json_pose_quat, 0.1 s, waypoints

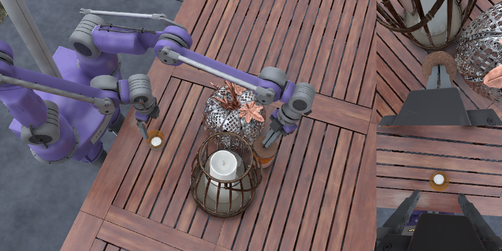R 265 -15 170, 0 0 -100, 0 -100 0, 80. L 659 69 142, -23 -30 -92, -79 61 0, 3. Camera 659 -505 1410, -20 39 -90, 93 36 -5
{"right": {"position": [0.265, -0.015, 0.170], "rotation": [0.001, 1.000, -0.001, 0.001], "gripper": 0.080}, "left": {"position": [0.659, 0.069, 0.142], "rotation": [0.174, 0.435, -0.879, 0.087], "gripper": 0.003}}

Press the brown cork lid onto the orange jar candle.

{"right": {"rotation": [0.000, 1.000, 0.000, 0.000]}, "left": {"position": [0.659, 0.069, 0.130], "rotation": [0.174, 0.434, -0.879, 0.088], "gripper": 0.000}}
